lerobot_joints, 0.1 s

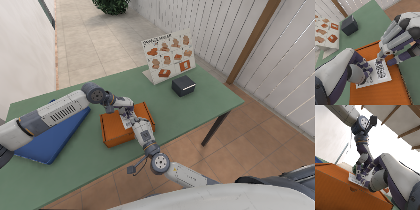R joints -3 17 -51 114 -83 -36 91, 461 24 894, 82 30 -49, 50 8 87, 12, tips 16 27 124, 15 66 125, 7 44 74, -10 40 65, -22 39 59. L joints 64 35 -78 94 82 -56 -10, 522 40 869, -14 0 -99, -40 91 5, 0, tips 13 -43 121, 21 -47 124, 3 -46 123, -12 -48 120, -27 -53 109. Torso joints 704. Base. Head -13 50. Camera 123 -18 1411, 62 -15 -77, -23 -97 0
{"right_j1.pos": -3.4, "right_j2.pos": 17.3, "right_j3.pos": -50.7, "right_j4.pos": 113.7, "right_j5.pos": -83.2, "right_j6.pos": -36.4, "right_j7.pos": 91.5, "right_grip.pos": 13, "right_thumb_x.pos": 15.6, "right_thumb_y.pos": 27.4, "right_thumb_z.pos": 123.9, "right_index_x.pos": 15.1, "right_index_y.pos": 66.0, "right_index_z.pos": 125.1, "right_middle_x.pos": 6.6, "right_middle_y.pos": 43.8, "right_middle_z.pos": 74.4, "right_ring_x.pos": -9.5, "right_ring_y.pos": 40.1, "right_ring_z.pos": 65.4, "right_little_x.pos": -21.7, "right_little_y.pos": 39.4, "right_little_z.pos": 59.1, "left_j1.pos": 64.0, "left_j2.pos": 34.5, "left_j3.pos": -77.6, "left_j4.pos": 94.1, "left_j5.pos": 81.7, "left_j6.pos": -56.3, "left_j7.pos": -10.3, "left_grip.pos": 0, "left_thumb_x.pos": 13.1, "left_thumb_y.pos": -42.9, "left_thumb_z.pos": 120.7, "left_index_x.pos": 20.8, "left_index_y.pos": -47.3, "left_index_z.pos": 124.3, "left_middle_x.pos": 3.2, "left_middle_y.pos": -46.1, "left_middle_z.pos": 122.5, "left_ring_x.pos": -12.1, "left_ring_y.pos": -47.7, "left_ring_z.pos": 119.7, "left_little_x.pos": -27.1, "left_little_y.pos": -53.2, "left_little_z.pos": 109.3, "t1.pos": 703.5, "forward.pos": 0.0, "left.pos": 0.0, "turn_left.pos": 0.0, "pan.pos": -13.3, "tilt.pos": 50.2}

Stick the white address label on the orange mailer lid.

{"right_j1.pos": -3.6, "right_j2.pos": 17.4, "right_j3.pos": -50.7, "right_j4.pos": 113.9, "right_j5.pos": -83.0, "right_j6.pos": -36.5, "right_j7.pos": 91.1, "right_grip.pos": 13, "right_thumb_x.pos": 15.5, "right_thumb_y.pos": 27.7, "right_thumb_z.pos": 123.8, "right_index_x.pos": 14.9, "right_index_y.pos": 65.8, "right_index_z.pos": 125.0, "right_middle_x.pos": 6.6, "right_middle_y.pos": 43.9, "right_middle_z.pos": 74.6, "right_ring_x.pos": -9.5, "right_ring_y.pos": 40.0, "right_ring_z.pos": 65.1, "right_little_x.pos": -21.4, "right_little_y.pos": 39.3, "right_little_z.pos": 58.3, "left_j1.pos": 62.8, "left_j2.pos": 34.3, "left_j3.pos": -78.0, "left_j4.pos": 92.4, "left_j5.pos": 82.3, "left_j6.pos": -56.0, "left_j7.pos": -11.9, "left_grip.pos": 0, "left_thumb_x.pos": 14.1, "left_thumb_y.pos": -50.9, "left_thumb_z.pos": 117.7, "left_index_x.pos": 20.7, "left_index_y.pos": -42.3, "left_index_z.pos": 122.3, "left_middle_x.pos": 3.2, "left_middle_y.pos": -47.1, "left_middle_z.pos": 123.5, "left_ring_x.pos": -12.6, "left_ring_y.pos": -50.4, "left_ring_z.pos": 121.5, "left_little_x.pos": -27.2, "left_little_y.pos": -53.6, "left_little_z.pos": 109.3, "t1.pos": 702.8, "forward.pos": 0.1, "left.pos": -0.2, "turn_left.pos": 0.0, "pan.pos": -13.3, "tilt.pos": 50.2}
